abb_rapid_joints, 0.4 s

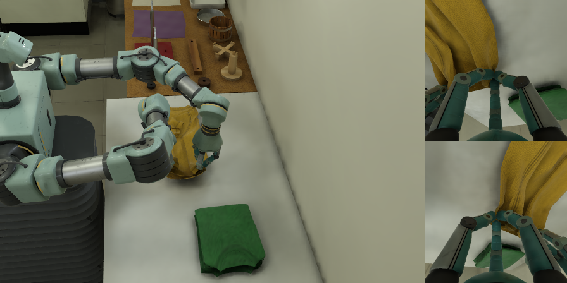R joints 109 13 -108 109 -110 88 -113, 449 -12 877, 13 -3 -99, 99 0 13, 2, tips 0 -8 148, 8 4 147, -9 6 148. L joints 98 1 -101 56 -105 106 20, 571 -22 877, -10 -3 -99, 99 -1 -10, 2, tips 0 4 147, 11 -7 144, -8 -7 147. Torso joints 260. Base. Camera 382 -1010 1995, 15 69 -71, 99 -15 6
T_ROB_R: MoveAbsJ [108.7,13.3,-107.6,108.8,-110.0,88.0,-112.6], vmax, fine, tool0;
T_ROB_R: g_MoveTo 2.4;
T_ROB_R: Set_thumb [0.0,-7.8,147.7];
T_ROB_R: Set_index [8.2,4.4,146.6];
T_ROB_R: Set_middle [-8.7,6.0,148.0];
T_ROB_L: MoveAbsJ [98.2,0.9,-101.3,56.4,-104.9,105.5,20.1], vmax, fine, tool0;
T_ROB_L: g_MoveTo 2.4;
T_ROB_L: Set_thumb [0.0,3.9,146.8];
T_ROB_L: Set_index [11.0,-6.9,144.1];
T_ROB_L: Set_middle [-7.8,-7.3,147.4];
Set_torso [259.9];
Set_base [0.0,0.0,0.0];

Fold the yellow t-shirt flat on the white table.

T_ROB_R: MoveAbsJ [112.7,8.2,-107.3,104.0,-106.2,92.9,-116.0], vmax, fine, tool0;
T_ROB_R: g_MoveTo 13.9;
T_ROB_R: Set_thumb [0.0,11.1,136.3];
T_ROB_R: Set_index [-13.6,-7.8,131.4];
T_ROB_R: Set_middle [15.6,-9.4,130.6];
T_ROB_L: MoveAbsJ [100.0,6.5,-98.4,61.7,-103.1,104.8,20.8], vmax, fine, tool0;
T_ROB_L: g_MoveTo 7.7;
T_ROB_L: Set_thumb [0.0,-14.0,135.7];
T_ROB_L: Set_index [-4.5,2.9,134.1];
T_ROB_L: Set_middle [14.8,8.1,130.9];
Set_base [0.0,0.1,0.0];
